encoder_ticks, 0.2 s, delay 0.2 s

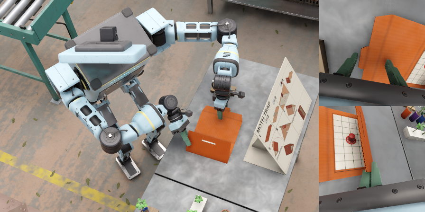R joints 110 1 -93 98 -149 98 52, 544 68 39, 73 -6 -68, 44 -72 54, 1. L joints 117 57 -86 106 -92 89 80, 510 298 43, 2 -3 -100, 52 -85 3, 67. Torso joints 333. Base. Camera 1449 -441 1787, -54 24 -81, 57 81 -13
3297,2059,995,3161,352,3163,2638,1,3377,2697,1075,3253,998,3061,2959,67,333,0,0,2048

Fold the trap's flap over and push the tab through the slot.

3296,2060,995,3160,354,3159,2637,0,3375,2668,1075,3236,993,3060,2971,67,333,0,0,2048
